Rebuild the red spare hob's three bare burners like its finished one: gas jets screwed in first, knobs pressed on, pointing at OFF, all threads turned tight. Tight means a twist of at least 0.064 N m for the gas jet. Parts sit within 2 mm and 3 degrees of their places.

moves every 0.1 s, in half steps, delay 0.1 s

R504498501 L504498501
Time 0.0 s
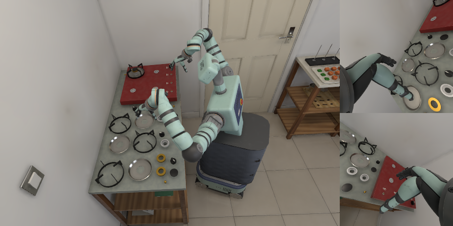C547 R499694517500600500406500535081t513490603i518589604m503590605e551667576 L453696421500600500594500465081t513510603i518411604m503410605e510692360

R506488500e507490498 L506488500e512482501
R508472500500500502500e518468494 L509470498500500502500e537448499
R510458501e524452494 L511456497e561412503
R508456500e520448493 L511456499e563398510
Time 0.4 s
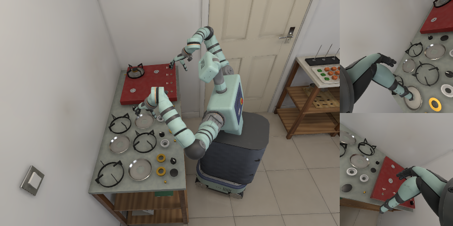C547 R500690517500600500406500535081t513490603i518589604m503590605e553664576 L453692421499600500593501465081t513510603i518411604m503410605e513686360

R501468502500500500500e512458495 L504468501e548414514
R493486504e503478497 L493488502e529442516
R491500504 L491502504500500498500e511476513
Le502496507
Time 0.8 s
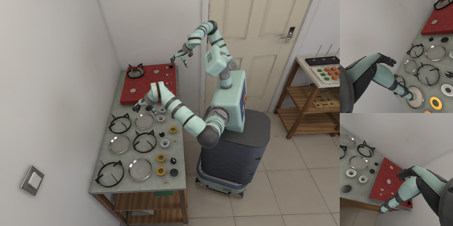C547 R500685517500600500406500535081t513490603i518589604m503590605e557655574 L454687420499600500594500465081t513510603i518411604m503410605e525668363

R500496502500500500500
R506494500
hold
L507494489500496500500
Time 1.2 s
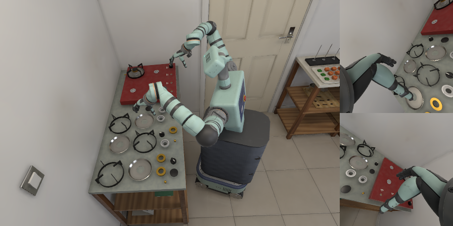C547 R499685517500600500406500535081t513490603i518589604m503590605e556655574 L453687421500600500594500465081t513510603i518411604m503410605e525667363

L505496474500490500500
L505494458500484500500
L506492444500478500500
L507492440500476502500e517516482
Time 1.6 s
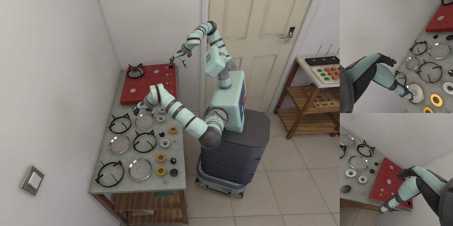C547 R499685518500600500406500535081t513490603i518589604m503590605e556655574 L454687414500600501596500473081t513510603i518411604m503410605e528669361

L508492444498480501500e514516485
L507494456498484500500e516504494
L506494469498486500500
L505494481
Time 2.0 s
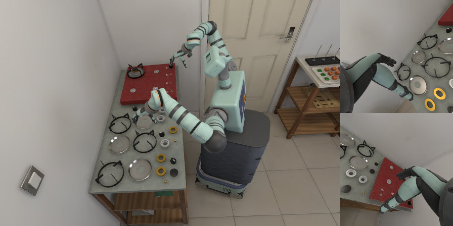C547 R499685517500600500406500535081t513490603i518589604m503590605e556655574 L455686402500600501599501488081t513510603i518411604m503410605e532671359

hold
hold
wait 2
R504496501
R508494502 L505494503
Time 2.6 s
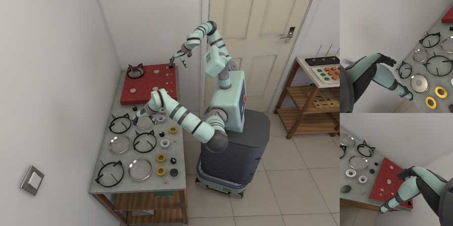C547 R499685517500600500406500535081t513490603i518589604m503590605e556655574 L455686401500600500599500490081t513510603i518411604m503410605e534671359

hold
hold
L504496501
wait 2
Rm500497500
Ri498500500m500480498
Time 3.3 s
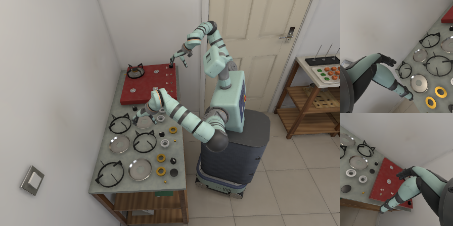C547 R500685518500600500406500535081t513490603i518589604m503589605e557655574 L455686401500600500599500490081t513510603i518411604m503410605e534670359

Ri496500500m501457483
Ri496500500m502454463
Ri497500500m501472463
Rm501490478
